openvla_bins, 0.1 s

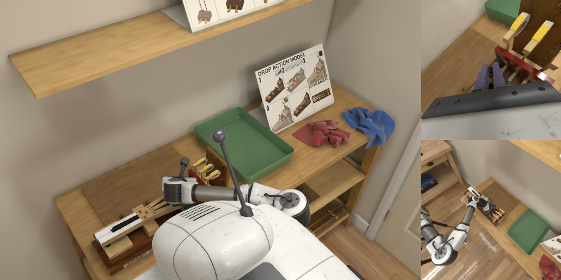R -99 142 1458, 4 -7 100, 100 5 -4, 11. Base. Camera 2093, 1 -73 -68

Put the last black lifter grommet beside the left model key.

128 129 129 128 128 128 16 128 128 128
